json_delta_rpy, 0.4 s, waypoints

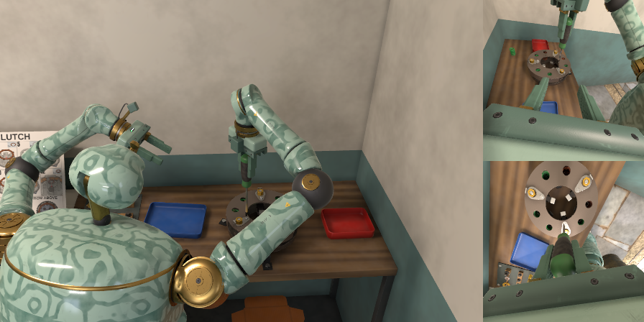R 506 -232 272, 1 -1 -100, -60 -80 0, 29. L 489 11 286, 1 -91 -42, -100 0 -1, 52. Base. Camera -514 -491 991, 81 22 -55, 27 -96 2

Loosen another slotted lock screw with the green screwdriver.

{"right": {"position": {"x": -1.4, "y": -2.5, "z": -2.0}, "rotation": {"roll": 0.1, "pitch": -0.1, "yaw": -16.6}, "grip": 0.17}, "left": {"position": {"x": -1.1, "y": -0.3, "z": -0.5}, "rotation": {"roll": 0.5, "pitch": 0.0, "yaw": -0.1}}, "base": {"forward": -0.1, "left": -0.1, "turn_left": 0.0}}
